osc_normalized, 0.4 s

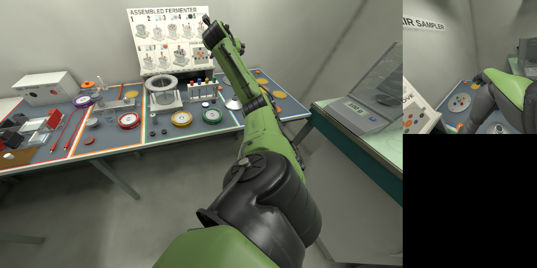R 483 -682 272, 55 -45 -70, -51 -85 14, 96, tips 15 -23 118, 21 116 118, 4 116 119, -13 117 115. Base. Camera 100 -59 517, 43 -50 -75, -76 -65 0

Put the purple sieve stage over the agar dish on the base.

[-0.007, -0.005, -0.002, 0.000, 0.000, 0.000, -1.00, 0.000, 0.000, 0.000, 0.000, 0.000, 0.000, 0.000, 0.000, 0.000, 0.000, 0.000, 0.000, -0.178, -0.010, 0.183]
